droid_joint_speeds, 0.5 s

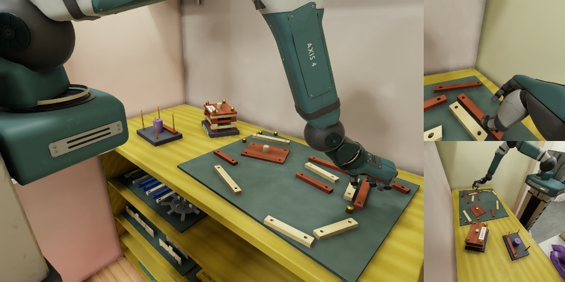R joints 47 64 93 -26 35, 537 -461 57, 45 3 -89, 27 -96 11, 23, tips 15 21 125, 16 73 125, 6 43 74. Torso joints 756. Base. Camera -106 -461 424, 72 55 -42, 60 -80 -1

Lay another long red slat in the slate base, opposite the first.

[0.05, -0.06, 0.18, -0.07, 0.31, 0.76, 0.000, 0.000, 0.000, 0.000, 0.000, 0.000, 0.000, 0.000, 0.000, 0.000, 0.000, 0.000, 0.000]
